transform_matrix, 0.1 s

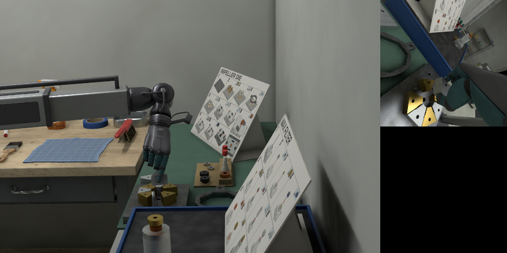R 596 -366 1006, -17 10 -98, -47 -88 0, 8, tips 15 34 122, 15 80 123, 7 33 70, -8 29 65, -17 31 56. Base. Camera -109 -1662 1573, 51 81 -28, 84 -54 -4
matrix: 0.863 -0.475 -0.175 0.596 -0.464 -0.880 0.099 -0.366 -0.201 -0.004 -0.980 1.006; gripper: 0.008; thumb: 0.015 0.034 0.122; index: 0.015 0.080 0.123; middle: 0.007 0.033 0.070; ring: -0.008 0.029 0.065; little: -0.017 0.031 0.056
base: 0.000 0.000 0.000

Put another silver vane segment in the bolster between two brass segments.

matrix: 0.803 -0.571 -0.170 0.575 -0.559 -0.821 0.117 -0.383 -0.206 0.002 -0.978 0.987; gripper: 0.000; thumb: 0.018 0.053 0.114; index: 0.016 0.063 0.122; ring: -0.008 0.029 0.064; little: -0.017 0.031 0.057
